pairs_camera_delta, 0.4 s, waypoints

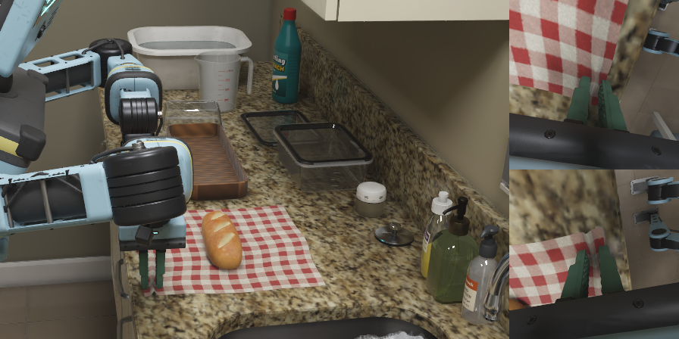R -180 194 1484, -5 92 39, -98 3 -20, 14. L -236 86 1728, -5 92 39, -98 4 -20, 12. Base. Camera 787, 4 -92 -40

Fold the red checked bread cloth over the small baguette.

R: position x=+0 y=+3 z=+1 rotation rx=-0.2 ry=-0.7 rz=+0.0 grip=-14 | L: position x=-1 y=+2 z=+1 rotation rx=-0.5 ry=+0.1 rz=+0.0 grip=-12 | base forward=+0 left=+0 turn_left=+0.0
